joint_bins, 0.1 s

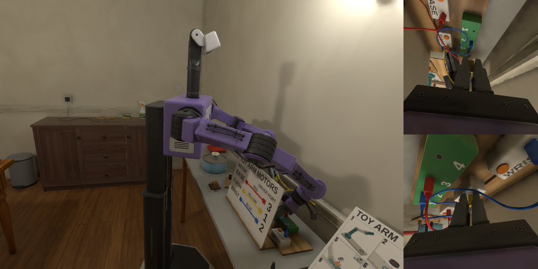R joints 88 22 52 64 109 92 18, 479 -152 853, -52 20 -83, -36 -93 0, 11. L joints 58 40 106 111 46 68 162, 482 2 952, 23 -53 -82, 92 40 0, 11. Torso joints 824. Base. Camera 248 -1018 1442, -13 95 -28, 99 16 6

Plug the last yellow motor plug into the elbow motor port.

128 128 128 128 128 128 128 0 128 128 128 128 128 128 128 0 128 128 128 128
